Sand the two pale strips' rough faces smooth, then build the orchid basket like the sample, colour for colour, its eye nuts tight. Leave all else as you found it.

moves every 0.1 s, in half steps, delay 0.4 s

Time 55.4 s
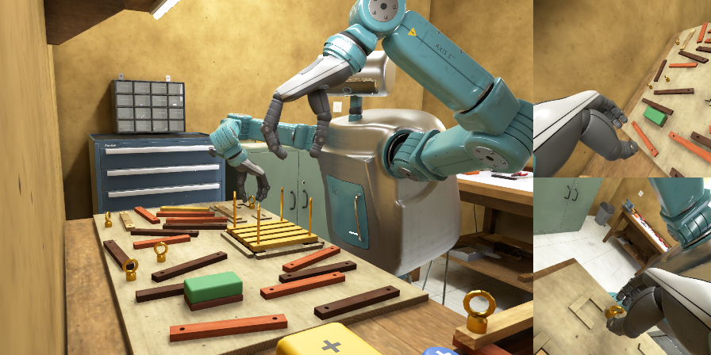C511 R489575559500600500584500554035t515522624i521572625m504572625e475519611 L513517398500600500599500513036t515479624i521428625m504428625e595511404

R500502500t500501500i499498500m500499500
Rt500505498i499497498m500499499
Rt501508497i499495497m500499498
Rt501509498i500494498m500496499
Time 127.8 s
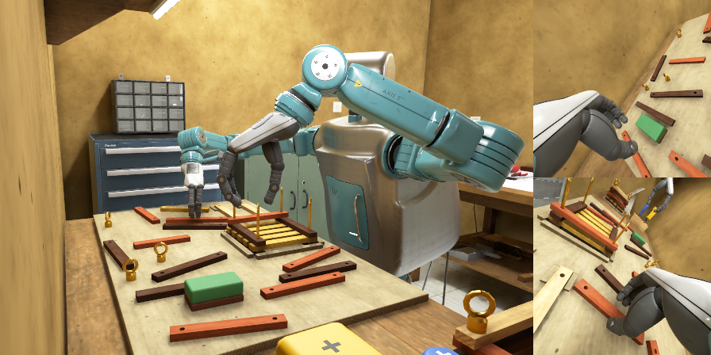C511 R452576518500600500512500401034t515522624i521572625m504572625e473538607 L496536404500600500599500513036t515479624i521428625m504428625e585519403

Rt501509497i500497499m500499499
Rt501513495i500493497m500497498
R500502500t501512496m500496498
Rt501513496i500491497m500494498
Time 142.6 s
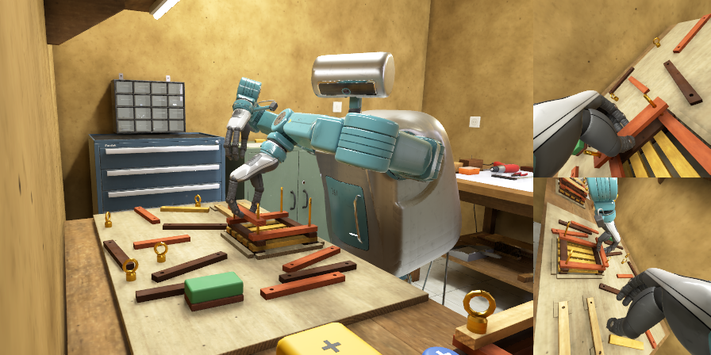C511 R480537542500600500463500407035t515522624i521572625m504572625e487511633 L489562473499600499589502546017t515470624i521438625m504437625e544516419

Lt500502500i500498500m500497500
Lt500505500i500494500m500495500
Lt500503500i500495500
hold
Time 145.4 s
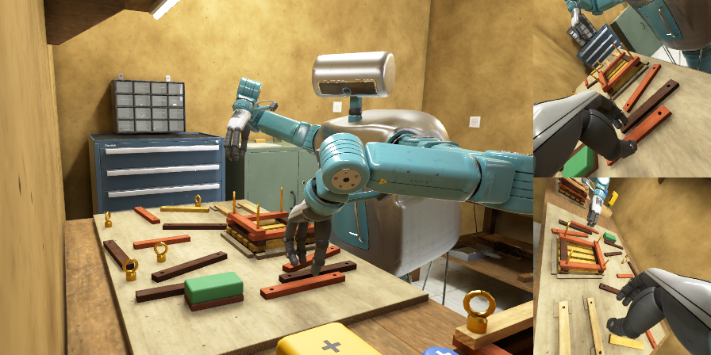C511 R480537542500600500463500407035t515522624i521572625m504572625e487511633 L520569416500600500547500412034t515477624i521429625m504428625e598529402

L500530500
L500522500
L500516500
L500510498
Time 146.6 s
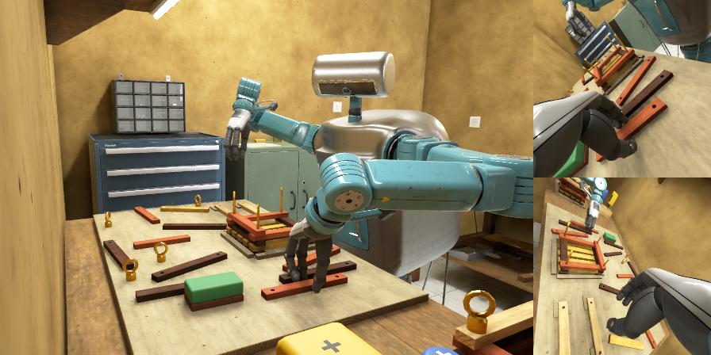C511 R480537542500600500463500407035t515522624i521572625m504572625e487511633 L521577414500600500547500412034t515477624i521429625m504428625e599530403

L496492509
L493490515
hold
L497498503
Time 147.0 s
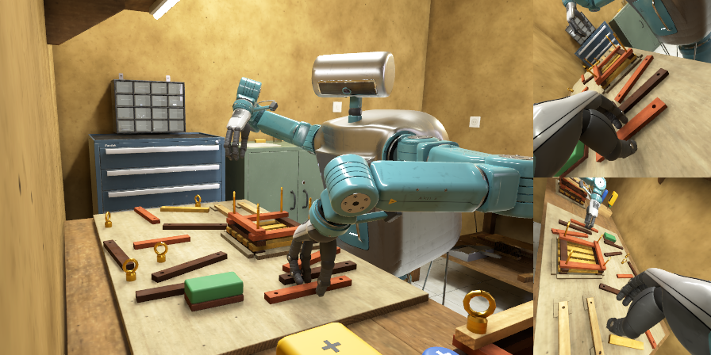C511 R480537542500600500463500407035t515522624i521572625m504572625e487511633 L523577412500600500547500412034t515477624i521429625m504428625e600530403

hold
hold
L500510498500502500500
L501518496500504500500t501498500i500503500m500503500
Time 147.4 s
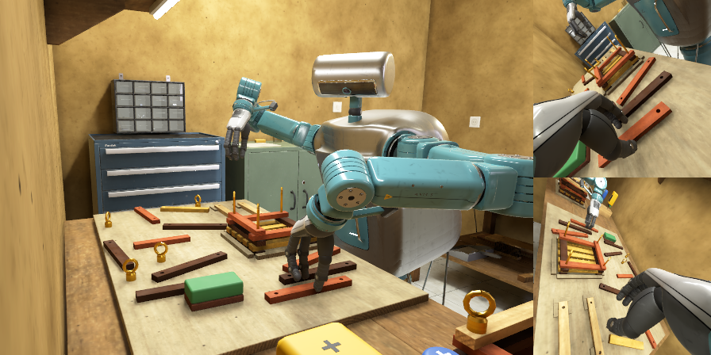C511 R480537542500600500462500407035t515522624i521572625m504572625e487511633 L522575414500600500547500412034t515477624i521429625m504428625e599530403

L501516496t501492500i500509500m500508500
L500508498500502500500t500489500i500512500m500512500
L500504500t500499500i500501500m501500500
Lt500496499i500503499m501500499
Lt501490497i500506498m500501499
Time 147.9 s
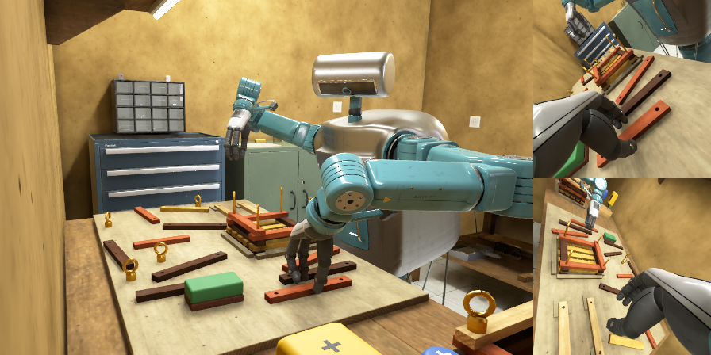C511 R480537542500600500463500407035t515522624i521572625m504572625e487511633 L522577413500600500546500411033t515477624i521430625m504429625e599530402

L500502500t501487496i500509497m500504498
hold
Lt501488497i499509497m500505499
L500496500m500504499
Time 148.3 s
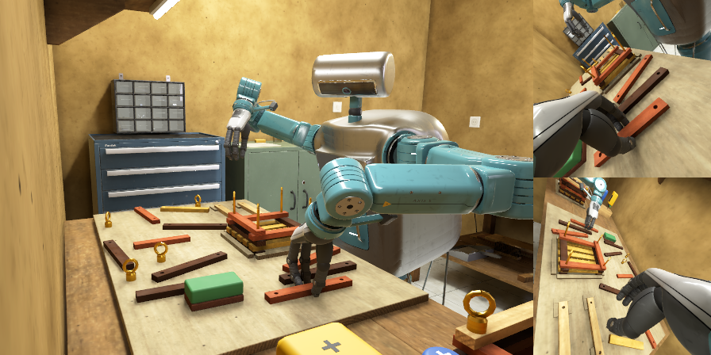C511 R480537542500600500463500407035t515522624i521572625m504572625e487511633 L522578413500600500545500411021t515471624i521436626m504434625e598530402

L500476500498504500500
L502450502498510500500
L499424514500528500500
L497406530502544500500
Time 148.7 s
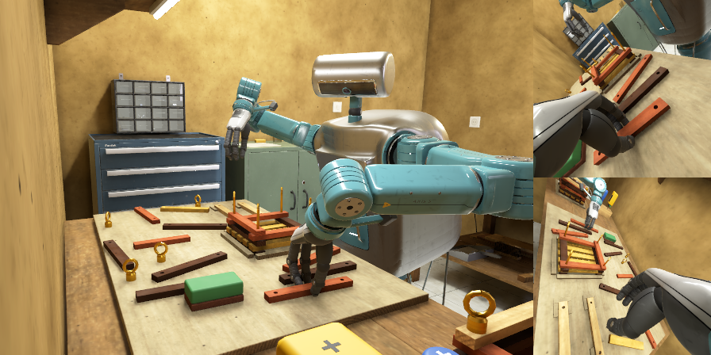C511 R480537542500600500463500407035t515522624i521572625m504572625e487511633 L522578413500600500545500411018t515469624i521437625m504436624e598530402

L496404556500554500500
L499412580500560498500e432470503
L498428600500562498500e429470507
L496444612500560500500e428474511
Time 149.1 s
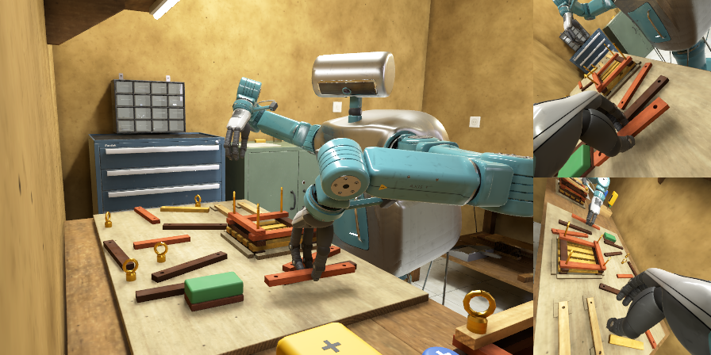C511 R480537542500600500462500407035t515522624i521572625m504572625e487511633 L522569414500600500536500407018t515469624i521437625m504436625e596529402

L497460618500560500500
L496470622500560498500
L497480624502560498500
L495486624502560498500e398484543
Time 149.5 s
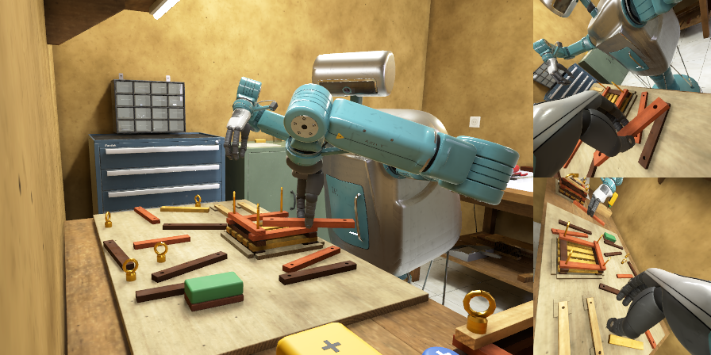C511 R480536542500600500462500407035t515522624i521572625m504572625e487511633 L521550430500600500494500400018t515469624i521437625m504436625e582524403

L497492624502560500500e398478555
L497496624502560500500e397480567
L498502612502554500500e406488572
L498510592500544500500e424498565
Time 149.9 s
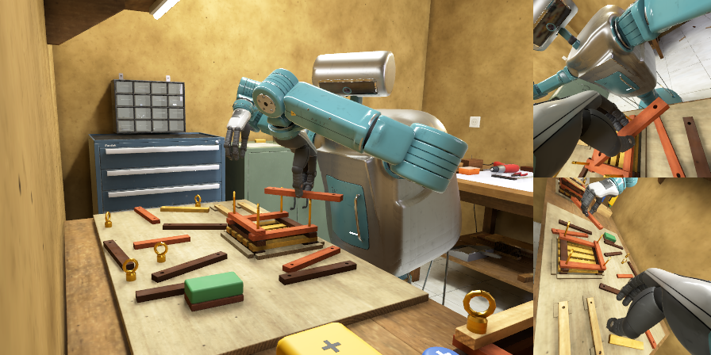C511 R480537542500600500462500407035t515522624i521572625m504572625e487511633 L520543456500600499452499412018t515469624i521437625m504436625e563520408

L498522557500528500500e451508545
L498528526502516500500e477514520
L501520506
L500508500
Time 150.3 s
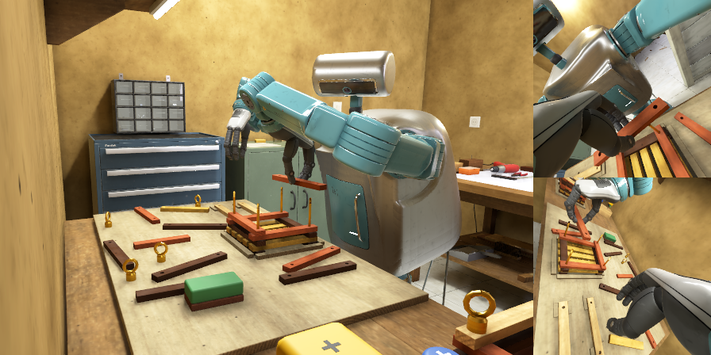C511 R480537542500600500462500407035t515522624i521572625m504572625e487511633 L520542481500600499419500441018t515469624i521437625m504436625e542516421

hold
hold
hold
hold
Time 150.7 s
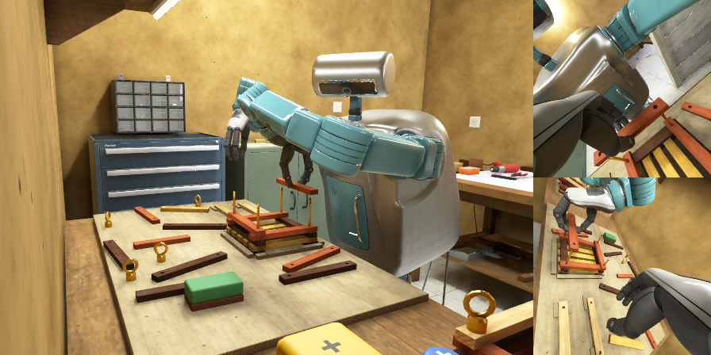C511 R480537542500600500463500407035t515522624i521572625m504572625e487511633 L519547489500600500411500454018t515469624i521437625m504436625e535518427

L500504500500498500500
L500508500500496500500
L500508500
L500508500
L500510500
L500510500
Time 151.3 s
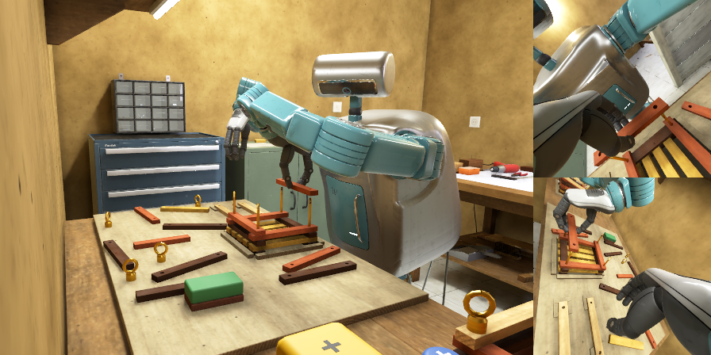C511 R480537542500600500463500407035t515522624i521572625m504572625e487511633 L519547489500600500412500453018t515469624i521437625m504436625e535518427

L500508500
hold
L500500500
hold
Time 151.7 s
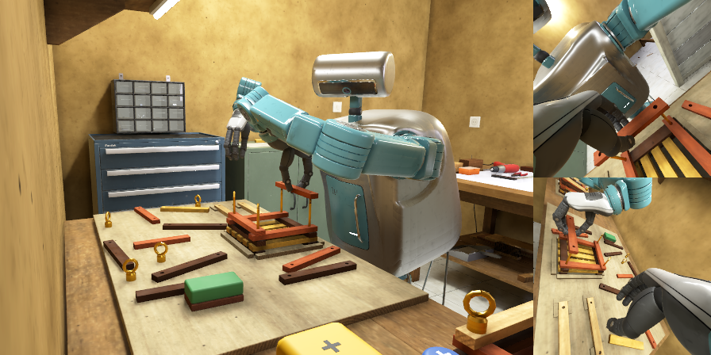C511 R480537542500600500462500407035t515522624i521572625m504572625e487511633 L519549489500600500412500452018t515469624i521437625m504436625e536519426

L500500500
L500506500
L500510500502500500500
L500514500
L500512500
L500508500
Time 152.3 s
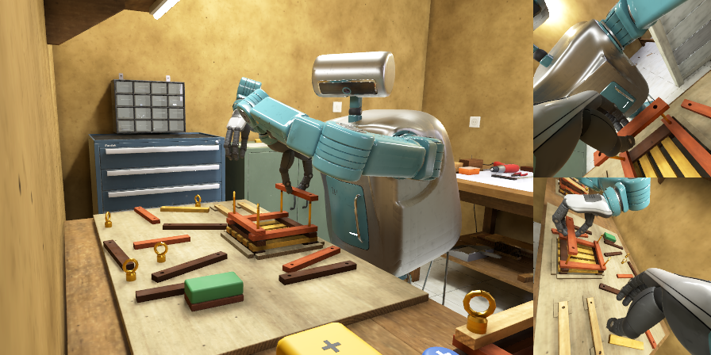C511 R480537542500600500462500407035t515522624i521572625m504572625e487511633 L519550489500600500412500452018t515469624i521437625m504436625e536520426

hold
hold
hold
L500530500
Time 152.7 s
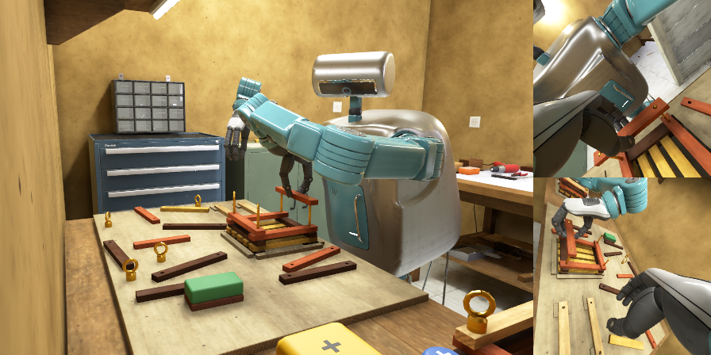C511 R480537542500600500463500407035t515522624i521572625m504572625e487511633 L519553489500600501412500452018t515469624i521437625m504436625e536522426

L500558500e503526495
L500562498498500498500
L502550498t500491498i500506499
L502530500t500497499i500502499m500501499
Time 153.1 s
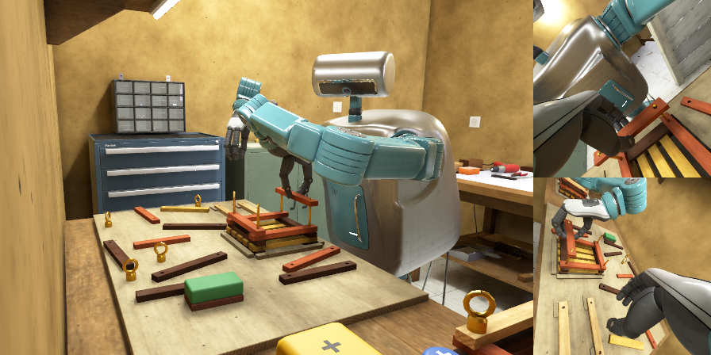C511 R480537542500600500462500407035t515522624i521572625m504572625e487511633 L519554489499600501412500452018t515469624i521437625m504436625e536522426

L500512500t500501500i500499500m500499500
Lt500501500m500498500
Lt500502500i500498500m500498500
Lt500502500i500498500m500497500
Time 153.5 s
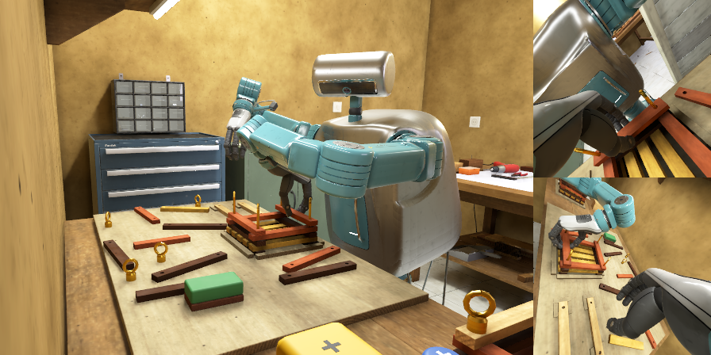C511 R480537542500600500463500407035t515522624i521572625m504572625e487511633 L520566489501600500412501452018t515470624i521437625m504436625e536528425

Lt500503500i500496500m500497500
Lt500503500
L500492500500498500500t501504500i500496500m500497500
L500468500500494500500i500497500
L501440496500486500500
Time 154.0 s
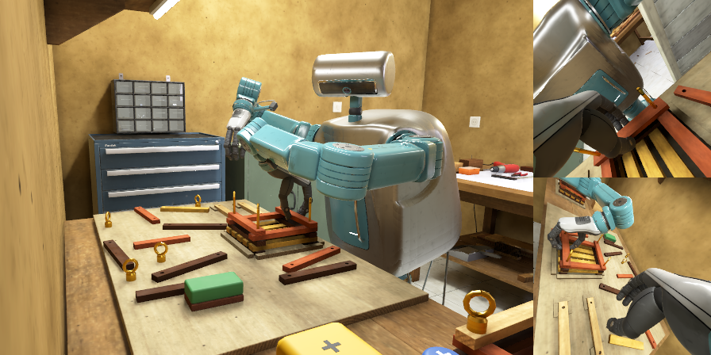C511 R480537542500600500462500407035t515522624i521572625m504572625e487511633 L519566489500600500412500452023t515472624i521435625m504433625e536529425

L502414480500466500500t500501500e530452476
L505404458500448500500t500501500i500499500e559446454
L510416426500438500500e588460437
L516440401500436500500e609480432
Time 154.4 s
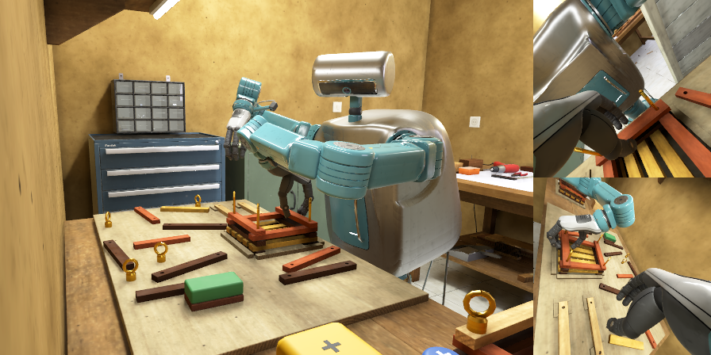C511 R480537542500600500462500407035t515522624i521572625m504572625e487511633 L519564489501600500413501450031t515476624i521430625m504430625e537528424

L517468385500436500500
L518490379500436500500
L519510377500436500500
L518528379498436500500
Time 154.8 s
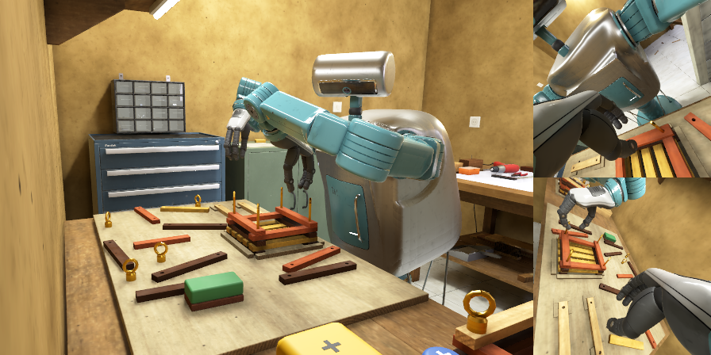C511 R480537542500600500463500407035t515522624i521572625m504572625e487511633 L521545480500600500435500424033t515477624i521429625m504429625e548518416

L518550389498436500500
L515570405498436500500
L511590431498438500500
L508596455498444500500
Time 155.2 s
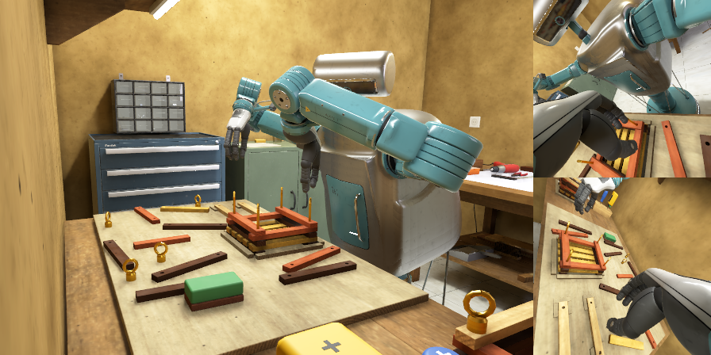C511 R480537542500600500463500407035t515522624i521572625m504572625e487511633 L525542455500600501477501403033t515477624i521429625m504429625e574520404

L503582478500456500500
L500558492500468500500
L500530498
hold
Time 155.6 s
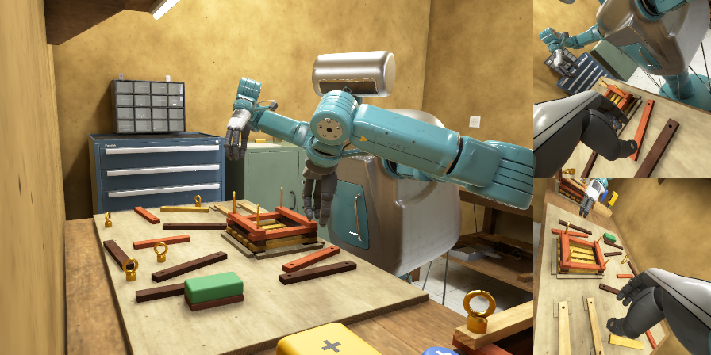C511 R480537542500600500463500407035t515522624i521572625m504572625e487511633 L528556435500600500524500403033t515477624i521429625m504429625e597527402

hold
L500516500500500500500
L498534500
L498540500
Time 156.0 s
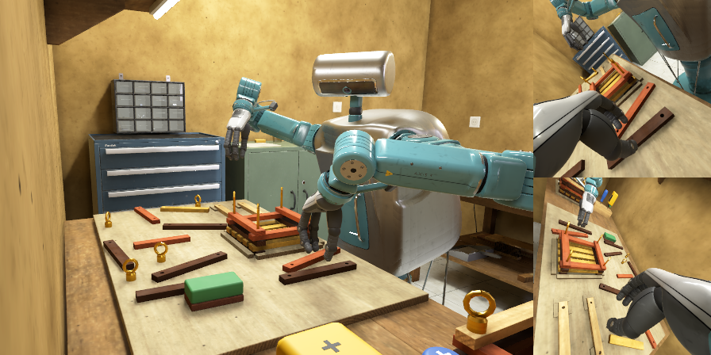C511 R480537542500600500462500407035t515522624i521572625m504572625e487511633 L528569432500600500547500412033t515477624i521429625m504429625e606528404

L498536500t500498500i500502500m500501500
L500524500t500493500i500508500m500507500
L500510500t500489500i500512500m500511500
L500504500t500492500i500508500m500507500
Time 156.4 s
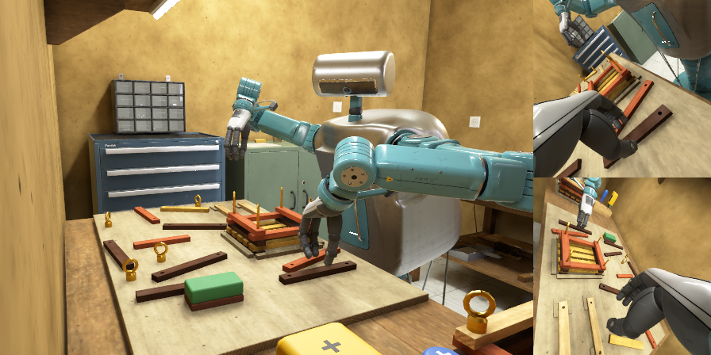C511 R480537542500600500463500407035t515522624i521572625m504572625e487511633 L528573432500600500547500412033t515477624i521429625m504429625e607529404

Lt500497499i500502499m500499500
Lt501492497i500503498m500499499
Lt501487496i500507497m500502499
Lm500503499
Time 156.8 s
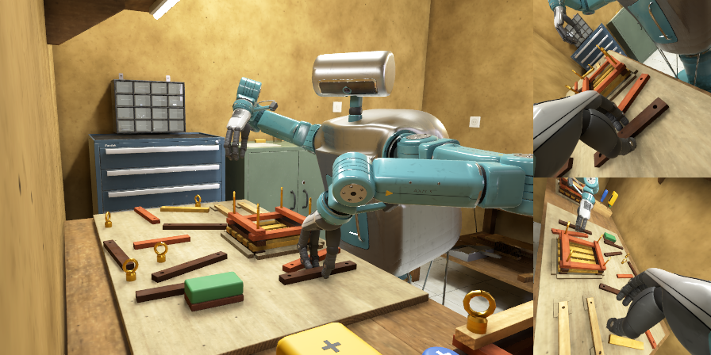C511 R480537542500600500463500407035t515522624i521572625m504572625e487511633 L528578432500600500547500411021t515471624i521436626m504436625e607530404

Li499509498m500505499
L500496500
L500478500
L500456500t501488497
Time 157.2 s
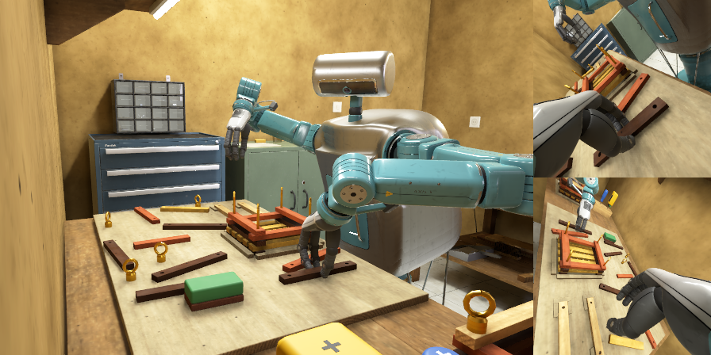C511 R480537542500600500463500407035t515522624i521572625m504572625e487511633 L528578432500600500547500411018t515469623i521437625m504435625e607530404

L499430506
L493410513
L488400528e469480493
L480400543
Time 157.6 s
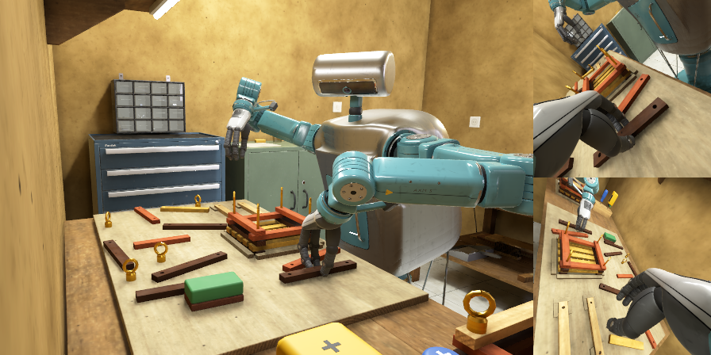C511 R480537542500600500462500407035t515522624i521572625m504572625e487511633 L528577432500600500547500411018t515469624i521437625m504436625e607529404

L472412563
L462432580
L457454593e420472501
L456472597
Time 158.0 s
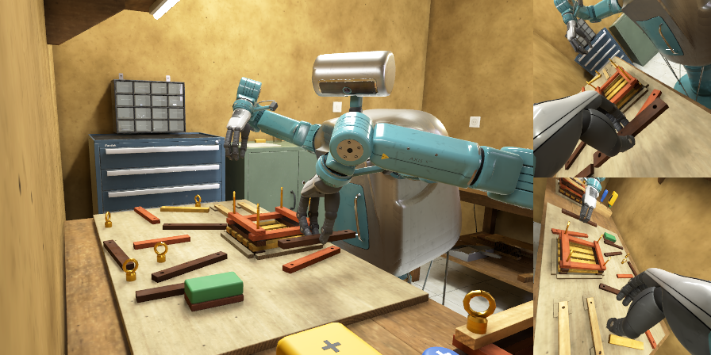C511 R480537542500600500462500407035t515522624i521572625m504572625e487511633 L527559435500600500547500411018t515469624i521437625m504436625e603527403

L460490589
L468506573
L480522543
L492528517
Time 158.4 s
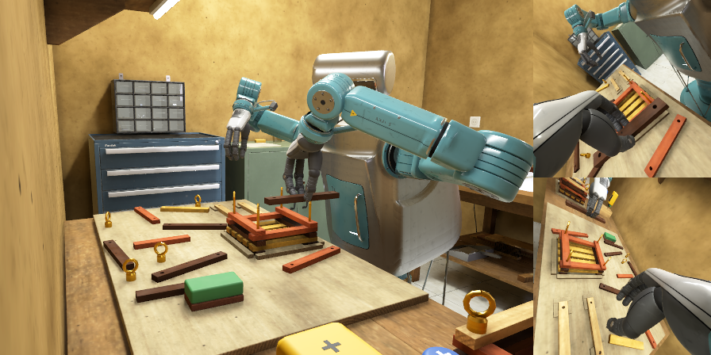C511 R480537542500600500463500407035t515522624i521572625m504572625e487511633 L519544451501600500546500411018t515469624i521437625m504436625e588522402

L497520503
L500508500
hold
hold
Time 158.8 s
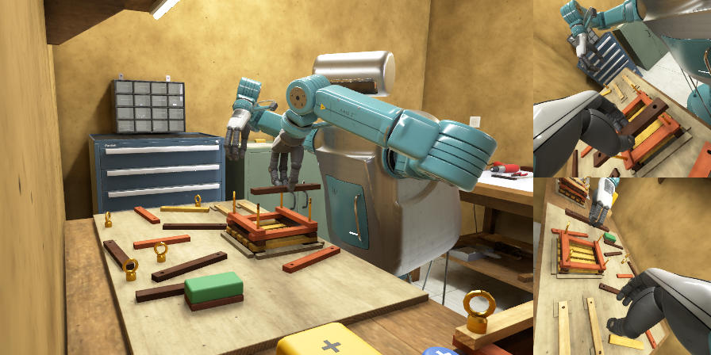C511 R480537542500600500462500407035t515522624i521572625m504572625e487511633 L513544466501600500546499411018t515469624i521437625m504436625e576519404

L500504498502500500500
L498508498504500501500
L498514498
L500516500
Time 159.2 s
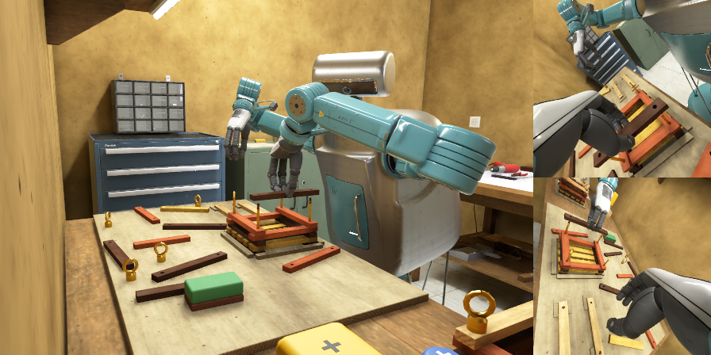C511 R480537542500600500463500407035t515522624i521572625m504572625e487511633 L512547466500600500547500411018t515469624i521437625m504436625e576520404

L502512500
hold
hold
hold
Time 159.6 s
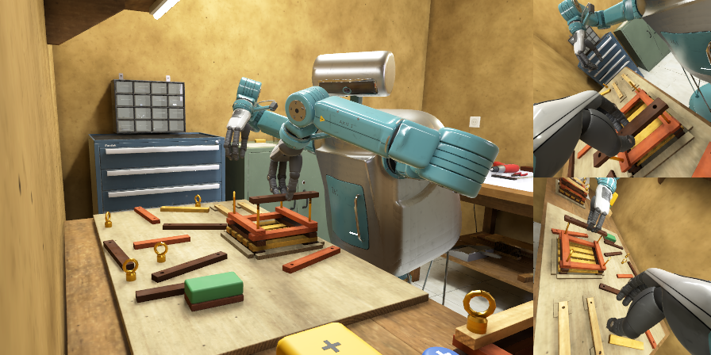C511 R480537542500600500462500407035t515522624i521572625m504572625e487511633 L512549466500600502547502412018t515469624i521437625m504436625e577522404

L498506500
L498512500
L498514500
L500512500
L500508500
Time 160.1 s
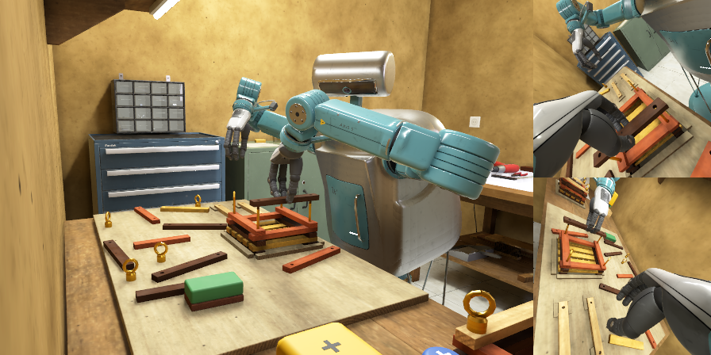C511 R480537542500600500462500407035t515522624i521572625m504572625e487511633 L512550466500600502547502411018t515469624i521437625m504436625e577522404

hold
hold
hold
L502522500502502500500e506502499
